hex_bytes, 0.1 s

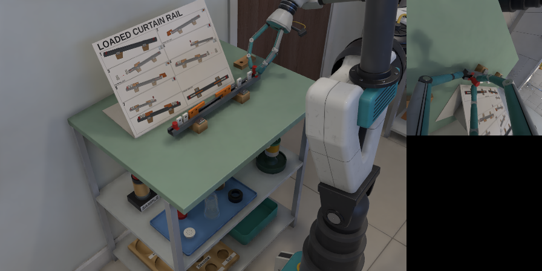R 143 790 1235, -50 71 -51, -49 -71 -51, 30, tips 0 -38 200, 12 6 200, -12 6 200. Camera 864, -3 66 75, 100 4 0

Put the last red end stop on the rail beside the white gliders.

80380081980E81F834E97800800800800800800800800800
